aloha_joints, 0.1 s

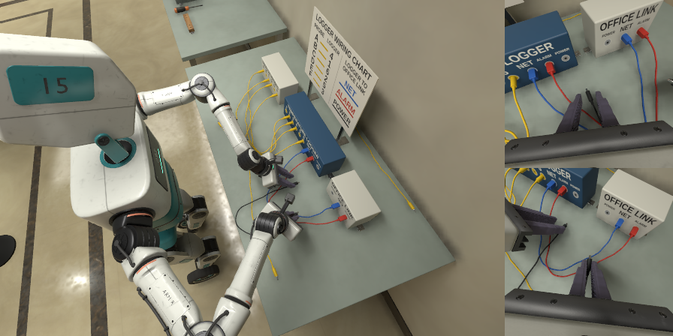R joints 114 66 -121 117 -101 51 30, 510 -260 90, 45 21 -87, 42 -91 0, 11. L joints 95 -2 -112 82 -123 58 85, 573 -105 41, 59 -17 -79, -28 -96 0, 33. Torso joints 357. Base. Camera 334 -481 973, 11 46 -88, 94 -34 -7
[1.660, -0.029, -1.960, 1.438, -2.145, 1.014, 1.479, 0.26, 1.985, 1.159, -2.117, 2.049, -1.760, 0.883, 0.525, 0.08, 0.357, 0.000, 0.000, 0.000]

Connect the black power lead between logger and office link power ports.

[1.617, -0.053, -1.974, 1.365, -2.159, 0.977, 1.451, 0.26, 1.986, 1.159, -2.117, 2.050, -1.760, 0.883, 0.525, 0.00, 0.357, 0.000, 0.000, 0.000]
